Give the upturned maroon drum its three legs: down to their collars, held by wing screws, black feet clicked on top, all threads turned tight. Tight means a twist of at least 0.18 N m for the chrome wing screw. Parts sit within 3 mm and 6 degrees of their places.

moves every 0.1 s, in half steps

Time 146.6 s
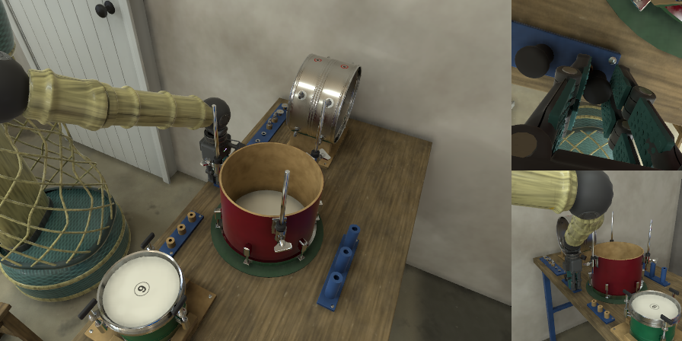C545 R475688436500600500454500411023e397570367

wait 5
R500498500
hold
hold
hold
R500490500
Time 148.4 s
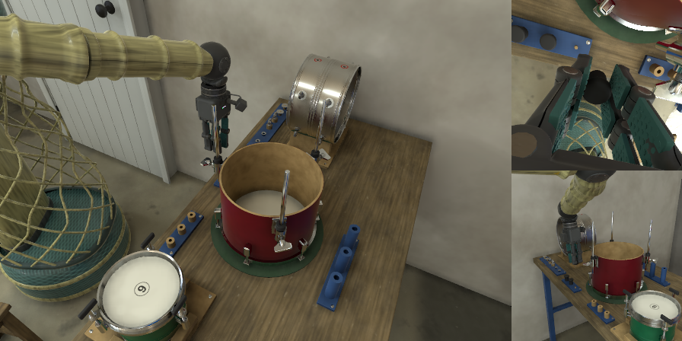C545 R475649433500599487454488412022e396550363

R503374486504500500500
R506374485507500499500
R507374483510500499500
R505376478509500500500e467456465
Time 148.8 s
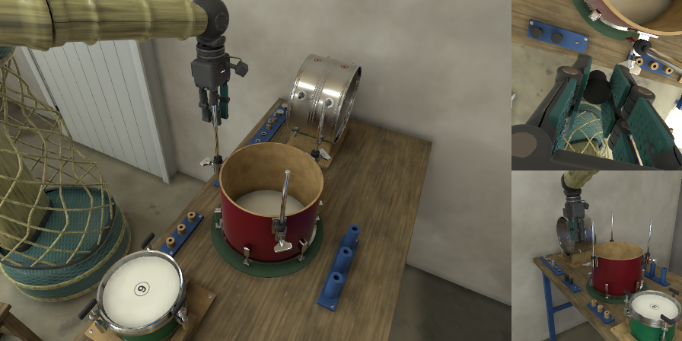C545 R476621429501600493454494412022e390537355

R504380472511500501500e469464469
R506386460511500501500e466468467
R508388452511500501500
R509398443
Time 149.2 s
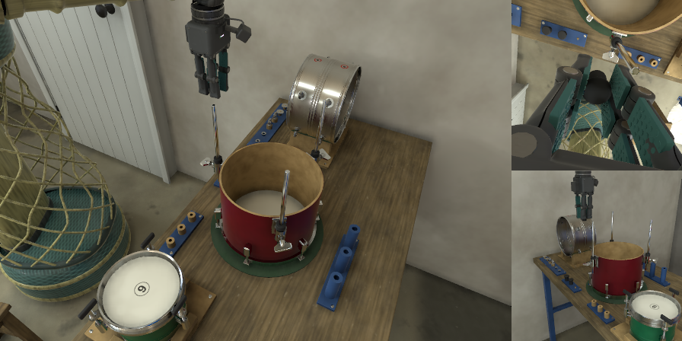C545 R478597420500600501454501411022e383530348

R508410440
R505434455497502501500
R504456472
R501480489497500501500
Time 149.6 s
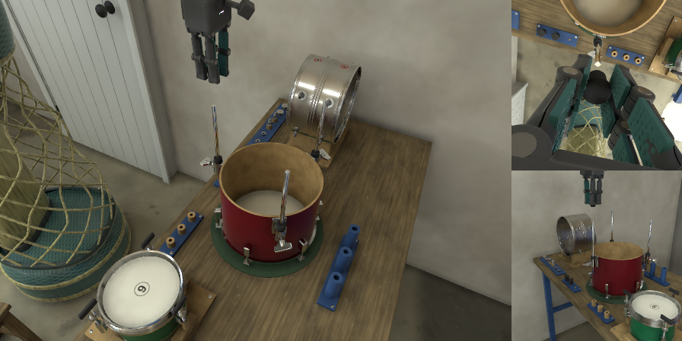C545 R479584411500600500453500412022e378524345

R501494498
hold
hold
R497512501
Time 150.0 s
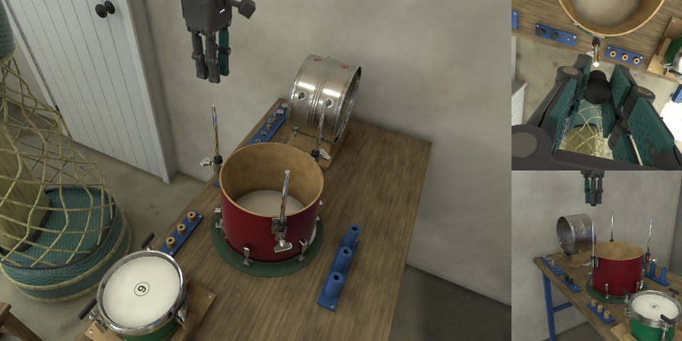C545 R479584410500600500453500412022e378524345

R496526503
R496542503
R496550503
R497548501499500497500
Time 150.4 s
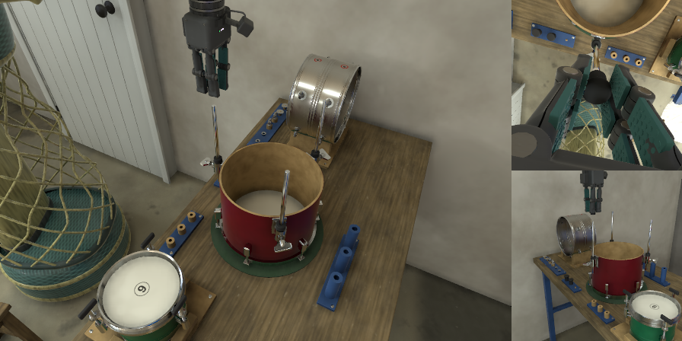C545 R478593411500600500454499411022e379527345

R497540501
R499530502e503518499
R498524503e503518499
R499522502
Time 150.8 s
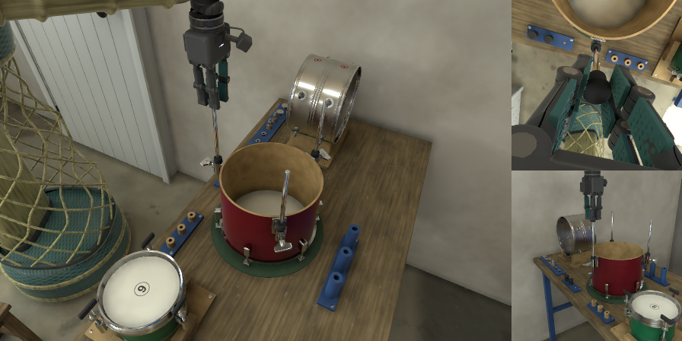C545 R478600411501600499453500411022e379531344

R499520502
R499524502
R499526502
R500526500
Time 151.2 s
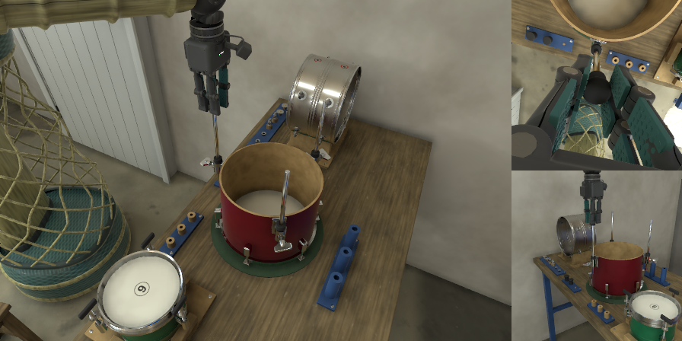C545 R478604411501600499453500412022e379532344

R500534500
R500536500501500503500
R500538500
hold
hold
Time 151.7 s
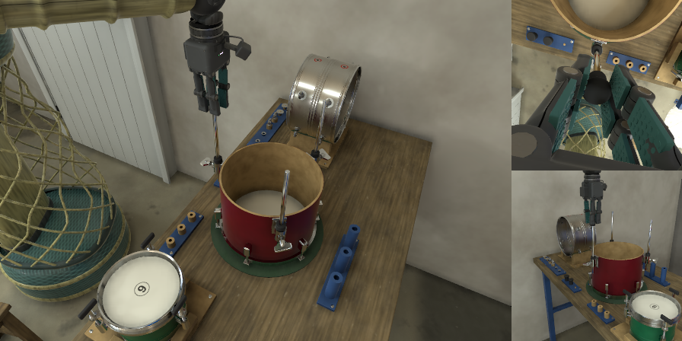C545 R478604411502600500453501412022e379532344

R500530500
R500524500
R500514500
R500506500499500502516
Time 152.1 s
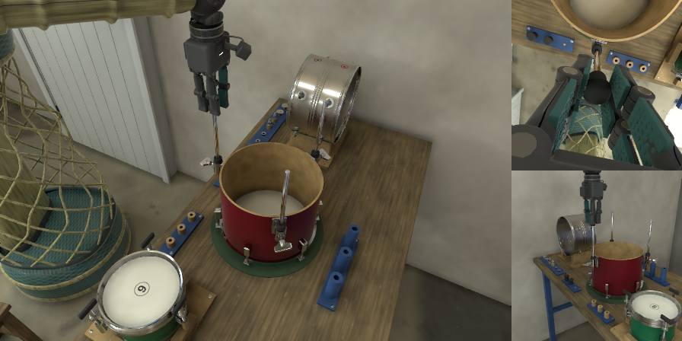C545 R478604411501600500453500412022e379532344

R500504500
R500498500
R499486502
R498474503
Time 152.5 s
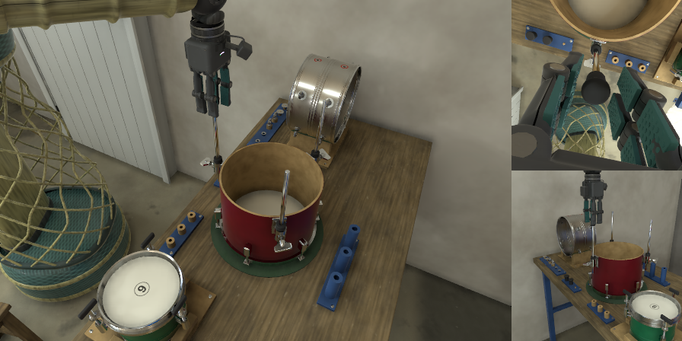C545 R478603411501600500453500412038e379532344

R501462507
R505454512
R512456532
R517472551
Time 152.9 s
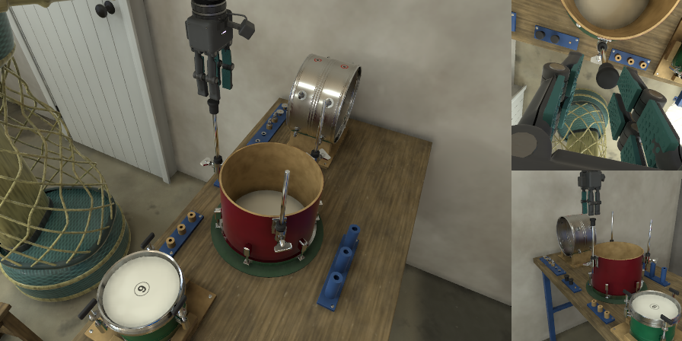C545 R480594415501600500453500412038e380528346

R520512566e539508538
R519550572
R514586565
R510604551
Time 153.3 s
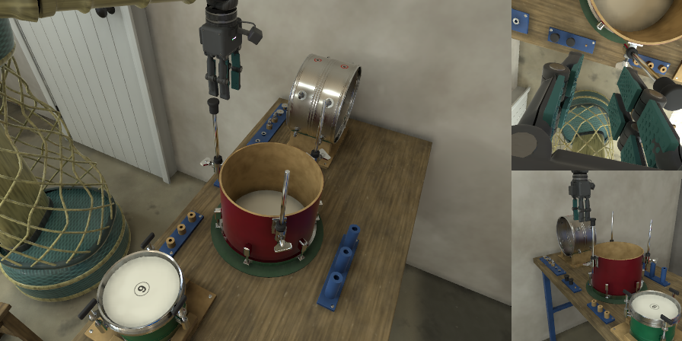C545 R483607429500600499453499412038e389531355

R503614543
R502616542
R501618539e524560527
R500618537
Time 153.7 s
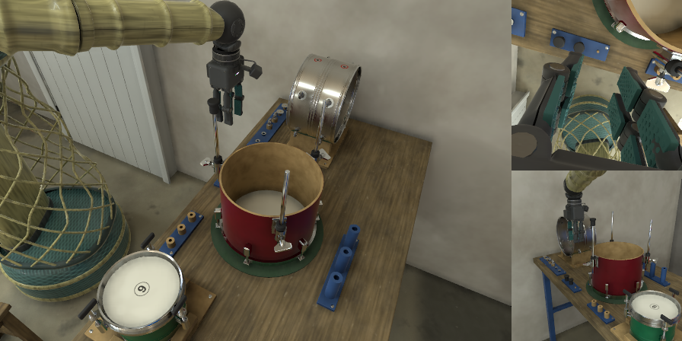C545 R484632438500600499453499412038e396542362

R500618532
R500616530
R499614531
R499604531
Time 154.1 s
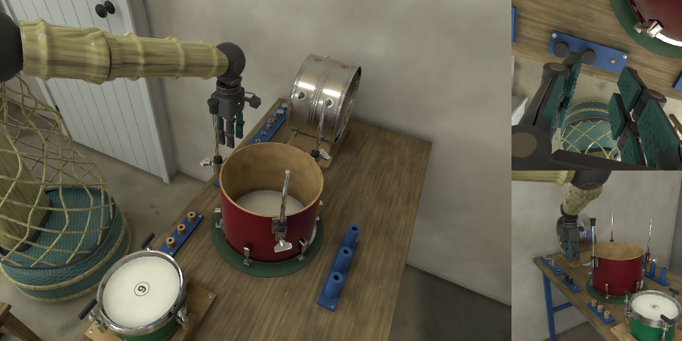C545 R484657445500600499453499412038e401554370

R500578525
R500550516
R501520507
hold
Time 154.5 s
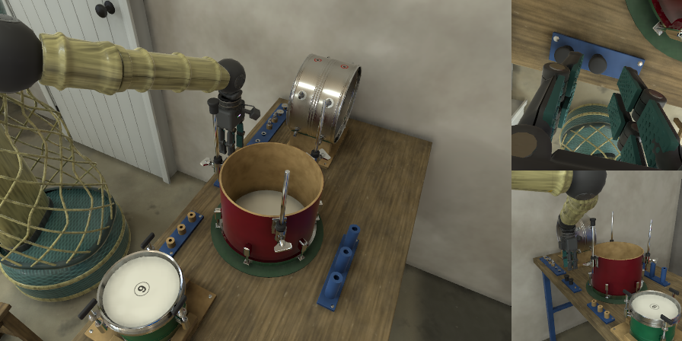C545 R484667448500600499453500412038e403561375

hold
hold
R499510502
R497522501e497520501
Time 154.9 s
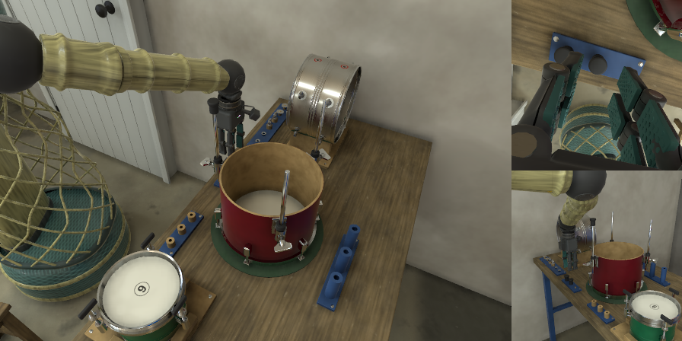C545 R484668448501600499453500412038e403561375

R496538500
R497552498502500501500
R497562498
R497560501500498500497
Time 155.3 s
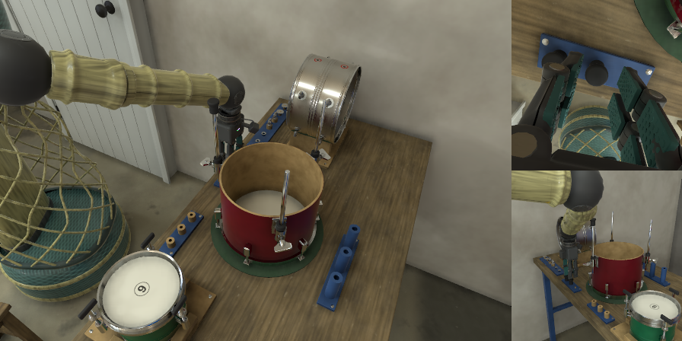C545 R484680448500600500454500411038e403568377

R497552501
R499538502
R500522500
R499510502
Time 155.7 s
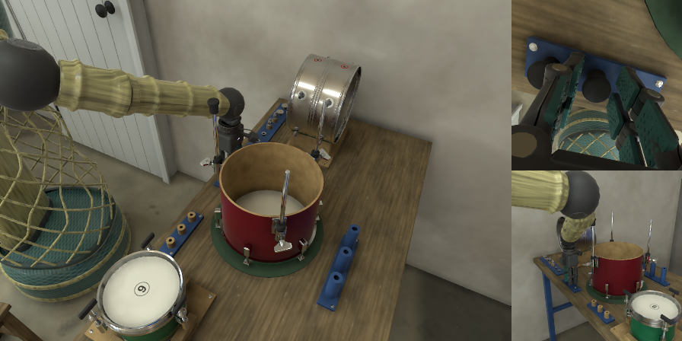C545 R484687448500600500454500411035e403573379

R500502500
hold
R500500500500500500465
hold
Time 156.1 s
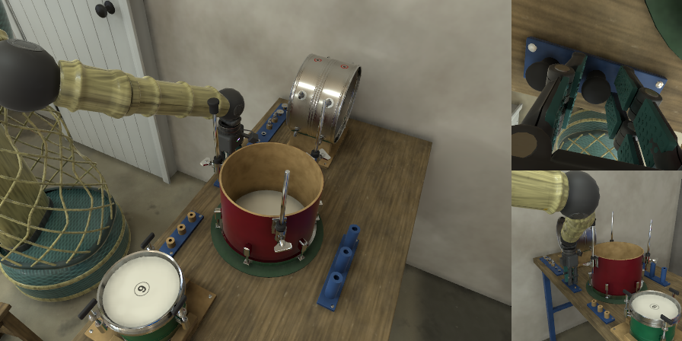C545 R484688448500600500454500411025e403573379

hold
hold
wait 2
R499490502
R499476502
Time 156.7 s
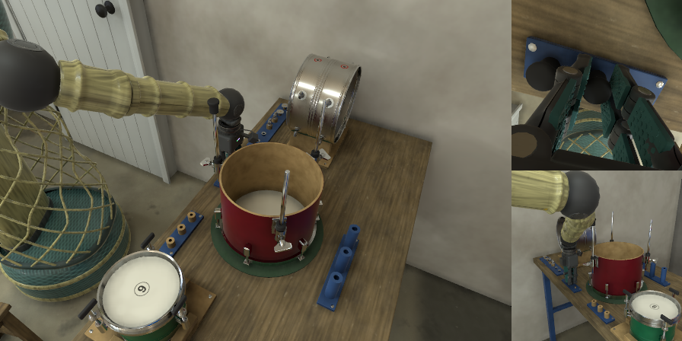C545 R483687448500600500454500411022e403572379

R500452500
R500430500
R499406497
R500390496498500499500e491446470
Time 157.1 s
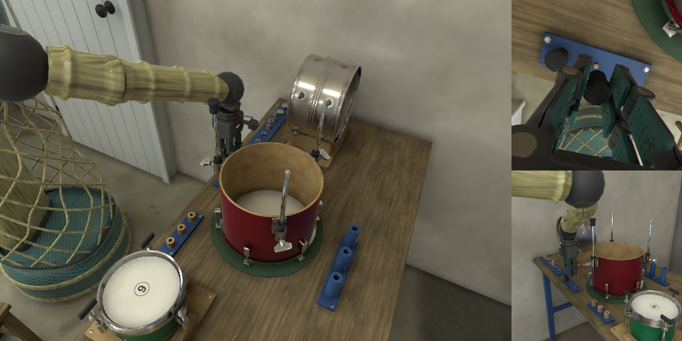C545 R483673447500600500454500411022e402564375

R501382494
R500380491
R500378491
R500378491
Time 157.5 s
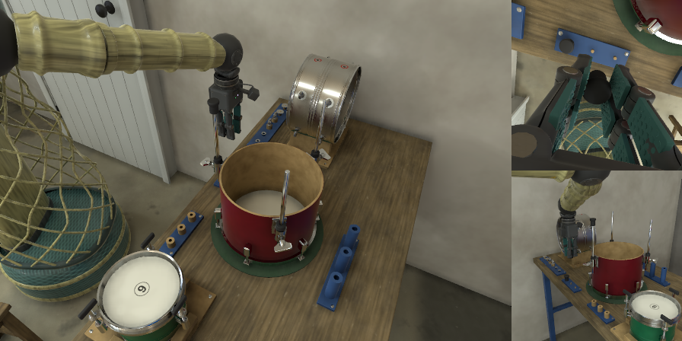C545 R484647446501600500454500411022e400550368

R502378492499498502500
R500378491e488446484
R501378489e485452482
R500380491
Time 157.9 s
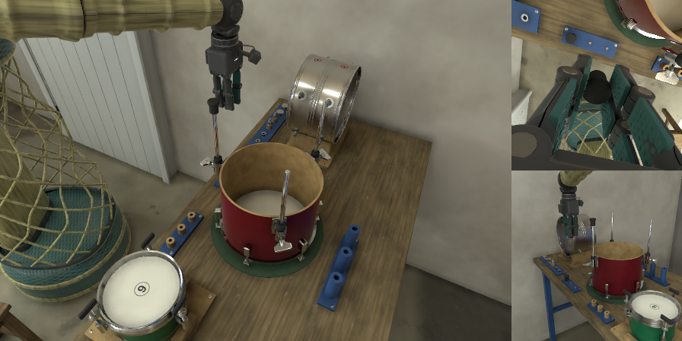C545 R484620443501600499455500411022e397538364

R500380491
R502378492
R502382492501498503500
R502392492
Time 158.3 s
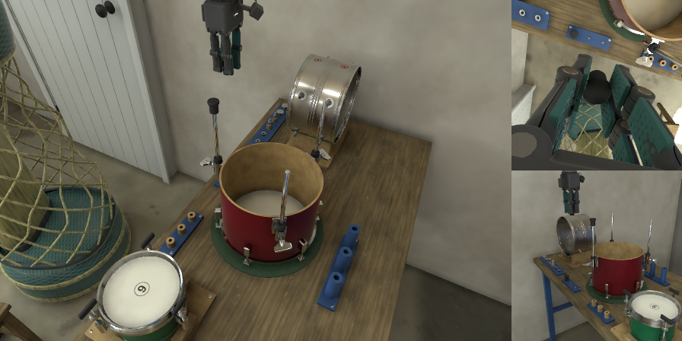C545 R484593441501600500455500411022e394526362

R501420494
R499450497
R500478500e498496499
Re499506497
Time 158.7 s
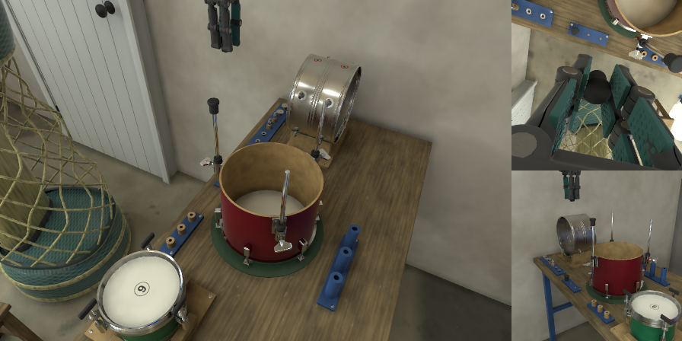C545 R484581440500600500456500410022e393521362

hold
R499500502
R499498502
hold
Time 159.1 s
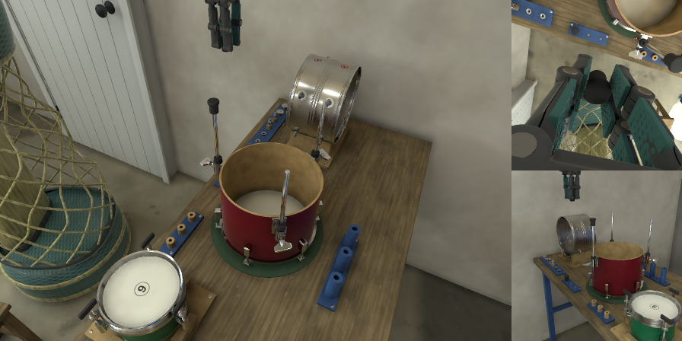C545 R484581440500600500456500410022e393521362

B504500499
B514500497
B527500495
B537500493
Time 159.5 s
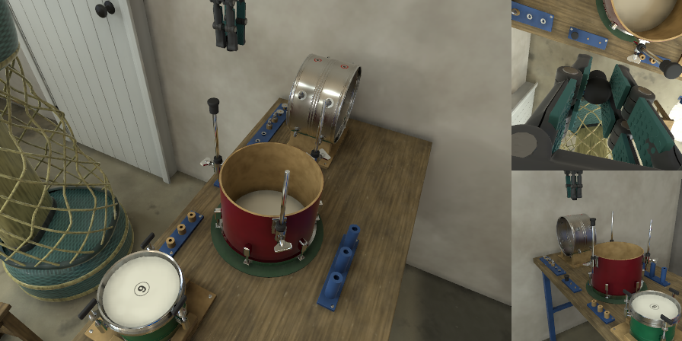C545 R489580439501600500455500411022e398521361

B539500493
B533500494
B521500495
hold
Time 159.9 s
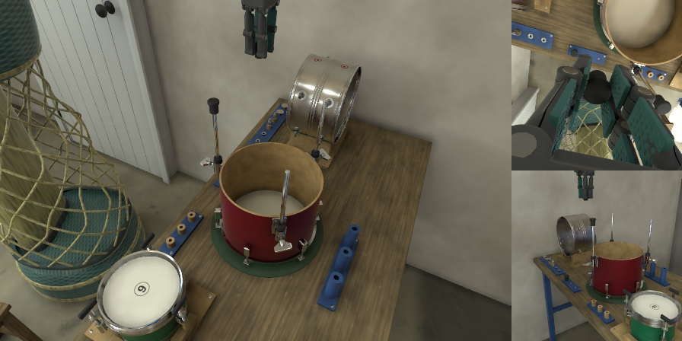C545 R504582434499600500453500412022e409522359

R489492503499500497500
hold
hold
hold
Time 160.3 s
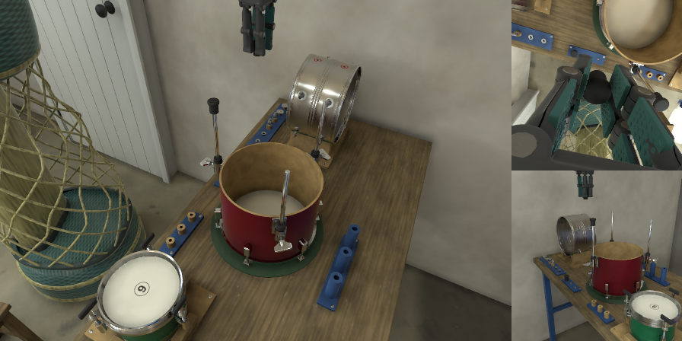C545 R502581434501600500453500412022e409521359

hold
hold
hold
hold
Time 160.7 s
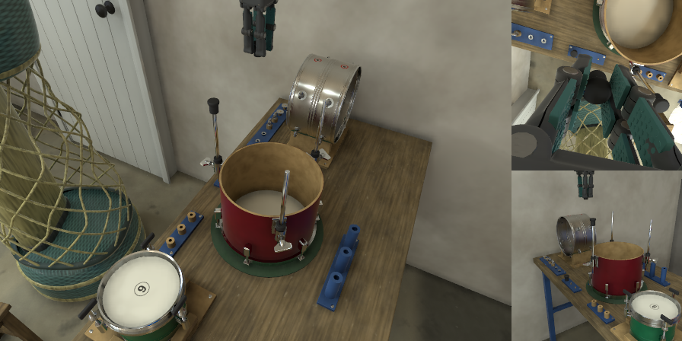C545 R502581434500600500453500412022e409521359

hold
R516502493501500503500
R533500486
R561504477500500504500
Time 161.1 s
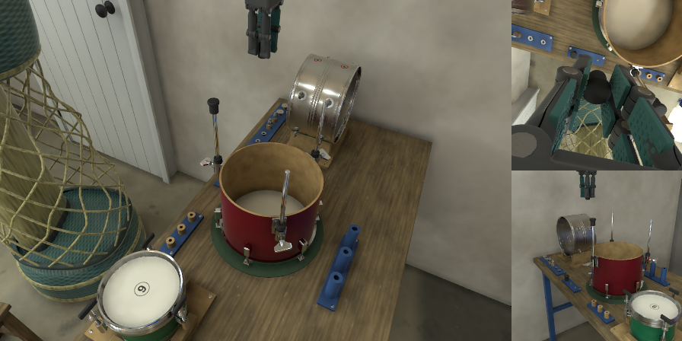C545 R506581433499600500453500412022e411522361

R586506465502500505500
R599508459
R602508456498500499500
R599506459497500496500
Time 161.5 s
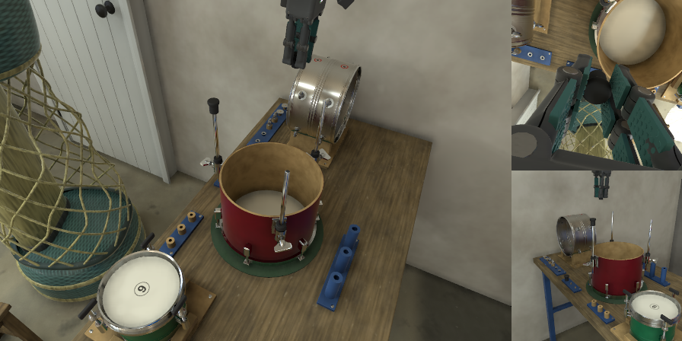C545 R526583424495600501453499412022e420525373

R591504464498500492500
R568504472496500491500
R545500481496498491500
R522498489
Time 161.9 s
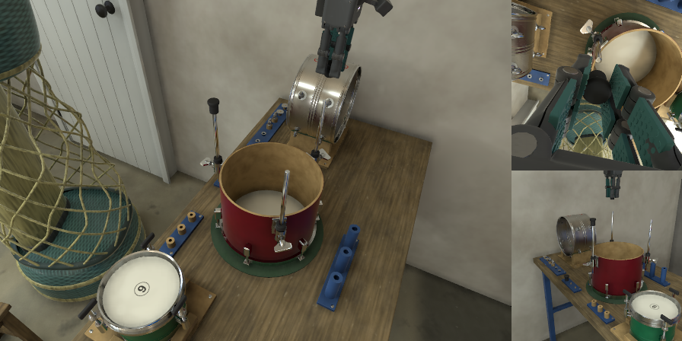C545 R542584418499600500454500411022e426528385

R505498496499500497500
hold
hold
R499512502
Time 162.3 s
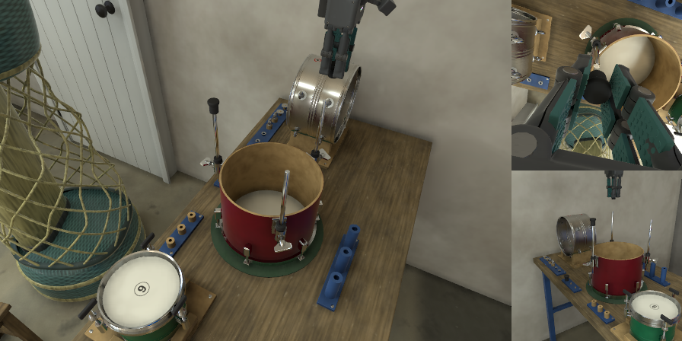C545 R543584417500600500454500411022e426528385

R496526503
R495542502
R495550502
R495548502
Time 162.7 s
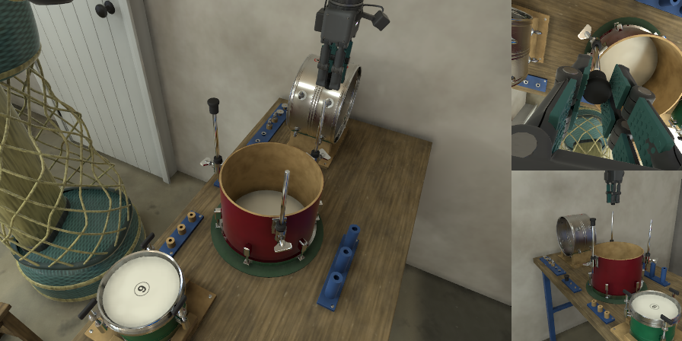C545 R542592417500600500454500411022e426532384

R496538503
R496530503
R498524503
R499520502
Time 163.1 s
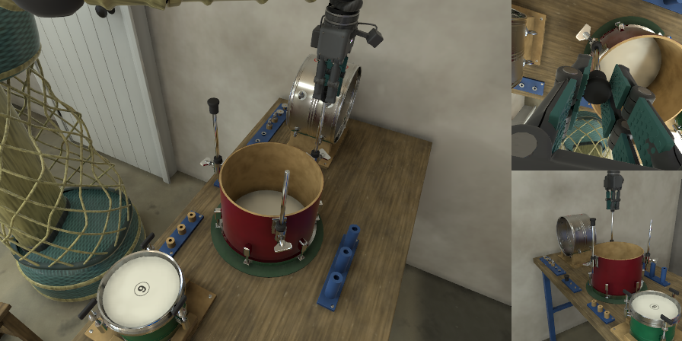C545 R541600418500600500454500411022e426535383

R499522502
R500526500
R500526500
R499528502
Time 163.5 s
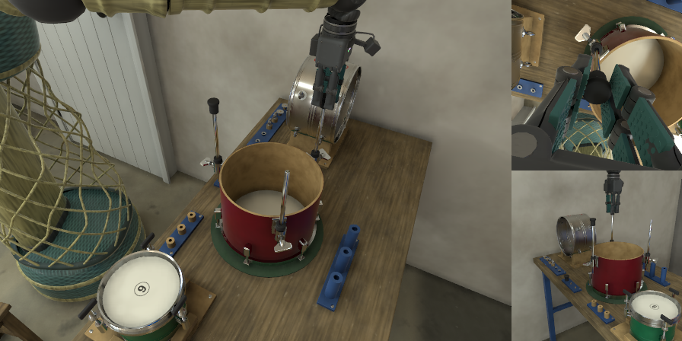C545 R541604417501600500454500411022e426537383

R502536501
R502540501
R502542501
hold
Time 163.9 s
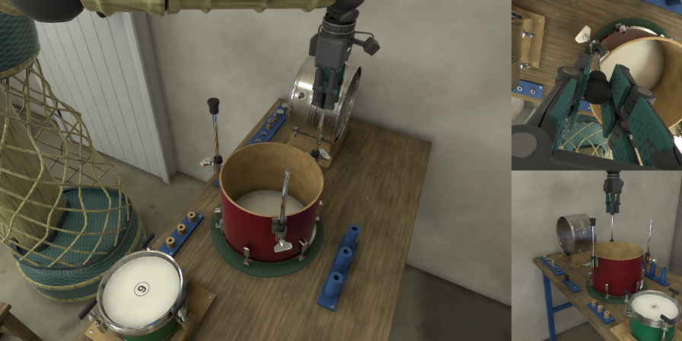C545 R541604417501600500454501411022e427537383

hold
R500536500
R500528500
R502518501
R502510501500500504516
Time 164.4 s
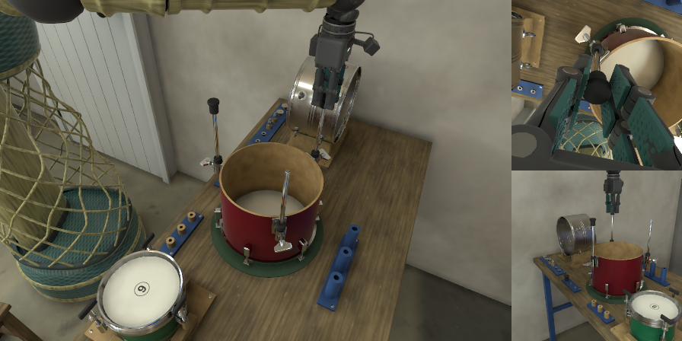C545 R541604417501600500454501411022e426537383

R502504501
R501500503499500502500
R499490502
R497478501
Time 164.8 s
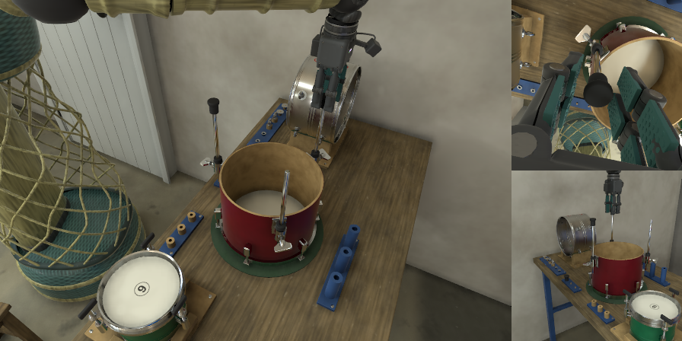C545 R542604418500600500454500411038e427537384

R496464503
R493456508
R479458518498500499500
R460470530
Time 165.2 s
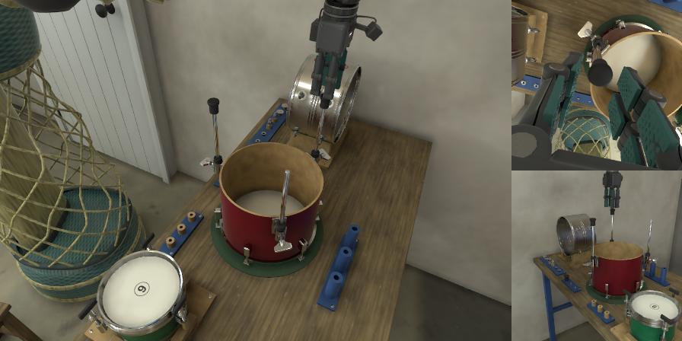C545 R539595419500600499454499411038e425532382

R442500543
R432532552500500500500e475508454
R431564553
R434584553
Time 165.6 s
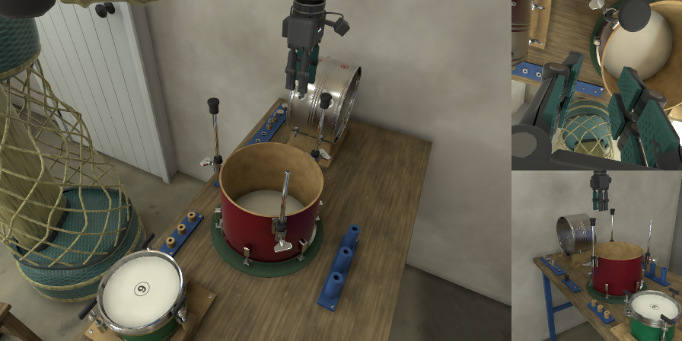C545 R526601430501600498454499411038e421532373

R437596552
R438600550
R442600548
R444600547502500501500
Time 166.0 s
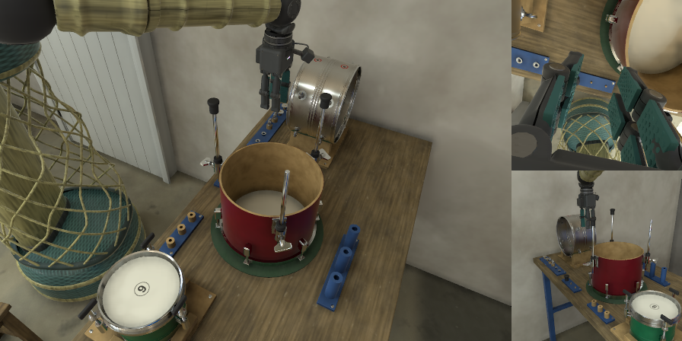C545 R512622440501600498454499411038e419539369

R445604545
R446604543502500501500
R446604543e501554503
R449602543502500501500
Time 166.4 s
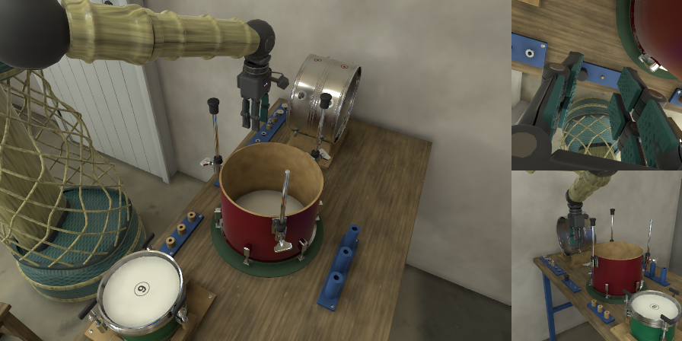C545 R501646450500600499454499411038e420550370

R450598541
R454588538
R462568531
R474540522
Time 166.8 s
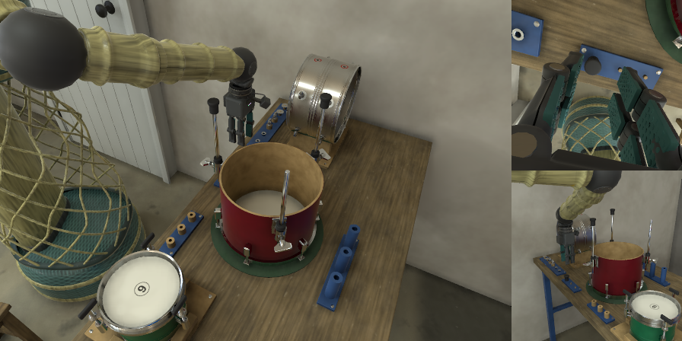C545 R491665458500600499454499411038e421559373

R487516511
R496504503
hold
hold
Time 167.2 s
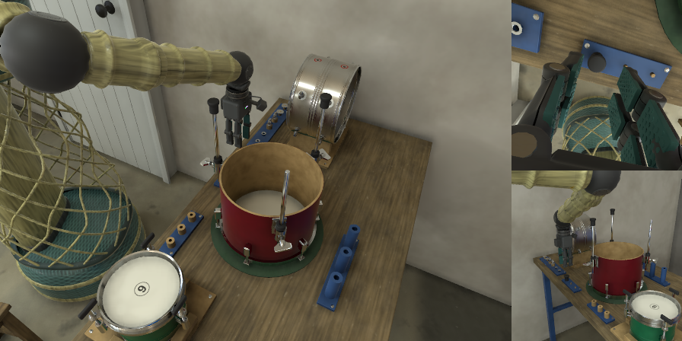C545 R489667459500600499454500411038e421560374

R497508501
R497520501
R498538499e496528503
R500552500
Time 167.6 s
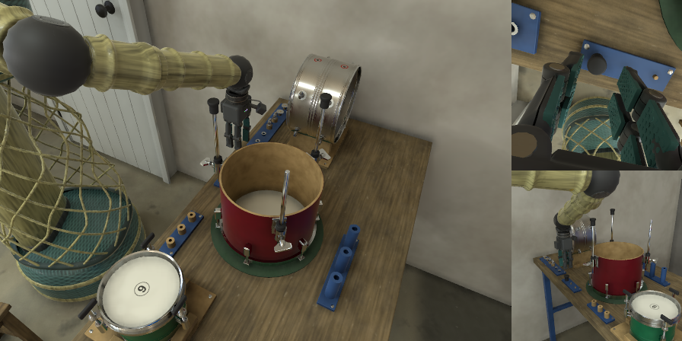C545 R489671459500600500454500411038e421563374

R498562499
R497562501500500500497
R499552502
R499538502
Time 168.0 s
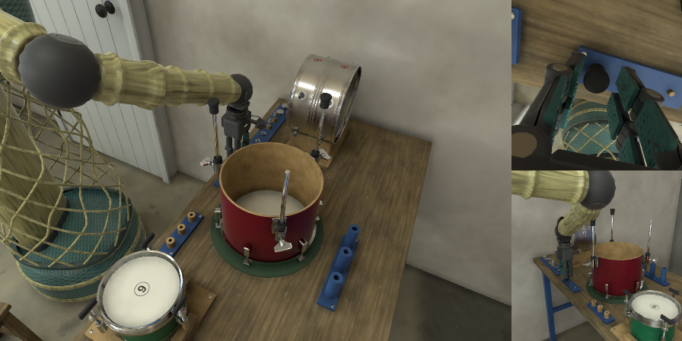C545 R489685459499600500454499411035e422570378

R500522500501500498500
R500510500
hold
R500500500
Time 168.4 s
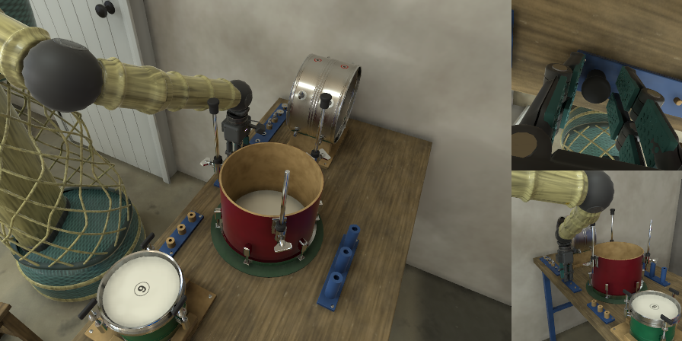C545 R489688459500600500454500411035e422572378

R499500502500500500465
hold
hold
hold
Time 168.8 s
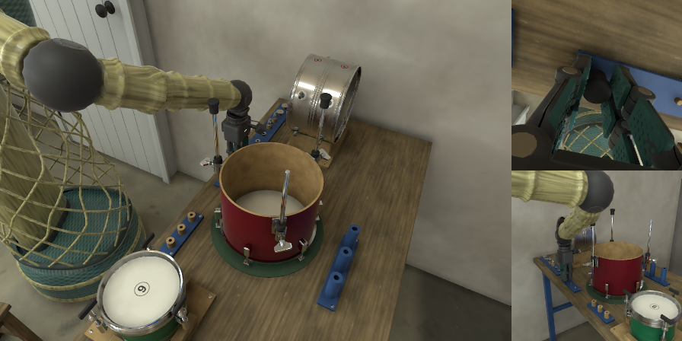C545 R489688459500600500454500411023e422572378

hold
hold
R500490500
R501476498
R501452494
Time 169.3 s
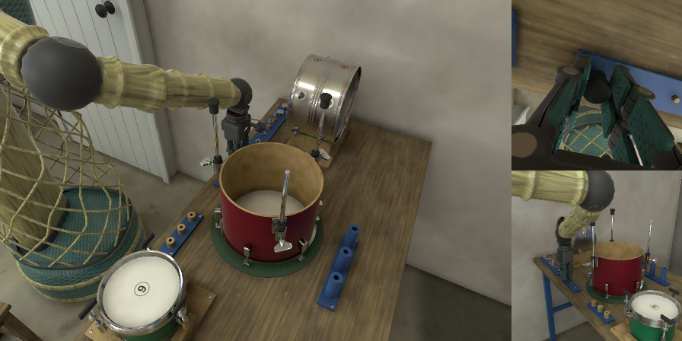C545 R489685459500600500454500411022e422570377

R502428488497500501500
R507406474496500500500e489448466
R508396461496500500500
R512392445
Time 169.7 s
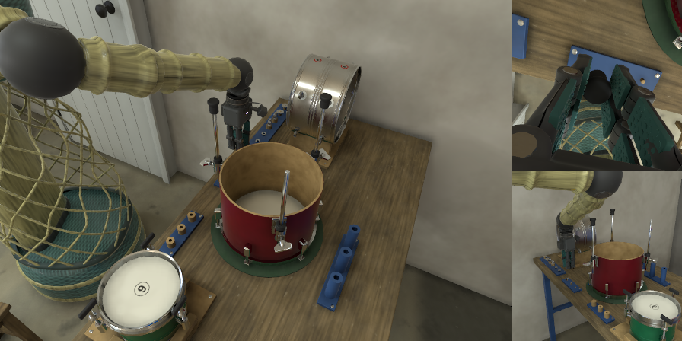C545 R490667453501600498454499411022e419559370

R514392437
R517396432
R518400427e467454452
R519402424e467458456
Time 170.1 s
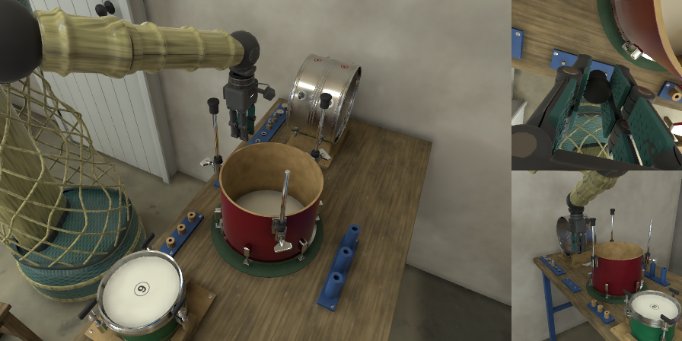C545 R494644438501600498454498411022e413547359

R522408419e466462458
R525414411499500502500
R526420407
R528426404
